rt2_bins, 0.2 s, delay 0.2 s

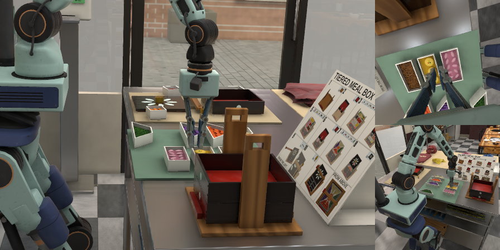R 447 -184 82, 0 0 -100, -100 -2 0, 11. Base. Camera 201 -1730 578, 14 95 -28, 99 -13 5

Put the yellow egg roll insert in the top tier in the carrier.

0 128 128 128 128 128 128 235 128 128 128
